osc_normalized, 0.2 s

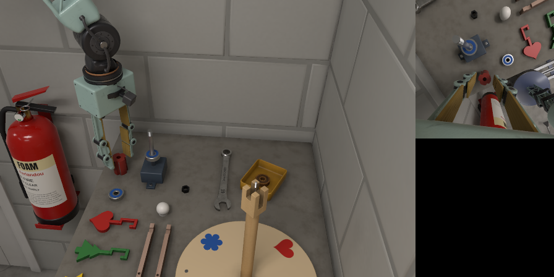R 593 404 63, 0 0 -100, -55 -83 0, 55. Base. Camera 924 -375 756, -9 78 -62, 99 11 0

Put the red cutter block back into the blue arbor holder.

[0.000, -0.002, -0.072, 0.000, 0.000, 0.000, 0.38, 0.000, 0.000, 0.000]
